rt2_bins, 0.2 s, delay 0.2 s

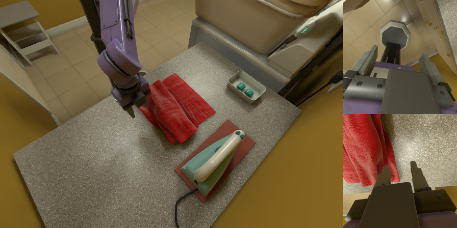R 249 -716 124, 5 5 -100, -71 -71 -7, 46. L 357 -28 310, 0 0 -100, 0 -100 0, 94. Camera 351 -990 586, 2 49 -87, 100 5 5

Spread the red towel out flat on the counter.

0 136 133 104 136 120 128 130 128 128 128 128 128 128 0
